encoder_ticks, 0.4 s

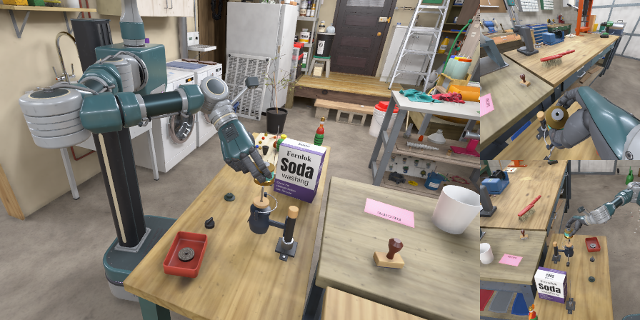R joints 90 80 -88 123 -139 86 -44, 534 -372 230, 58 12 -80, 20 -98 0, 39, tips 15 19 124, 23 73 125, 6 73 125, -10 43 56, -22 42 51. Torso joints 609. Camera 539 -923 558, -10 87 -49, 99 14 5
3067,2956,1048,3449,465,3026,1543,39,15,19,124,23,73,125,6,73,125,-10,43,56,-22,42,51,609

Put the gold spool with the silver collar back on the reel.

3068,2943,1048,3432,484,3039,1522,25,16,31,122,23,68,124,6,68,124,-10,43,56,-21,41,52,609
